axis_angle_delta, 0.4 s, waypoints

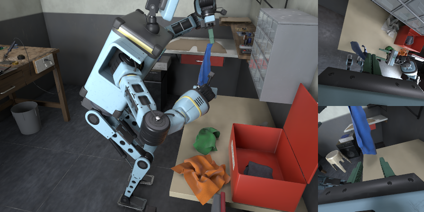R 420 -37 162, -1 94 -34, 100 0 -2, 50. L 428 114 373, 26 -25 -93, 10 -95 29, 2. Base. Camera 430 -1146 672, -19 85 -49, 97 22 0

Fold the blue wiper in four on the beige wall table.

right position: -0.7 2.0 0.9; rotation: 0.27 -0.04 0.96 3.2; gripper: 4.0
left position: 0.0 0.0 0.0; rotation: 0.23 -0.21 -0.95 0.1; gripper: 0.0
base: 0.0 0.0 0.0
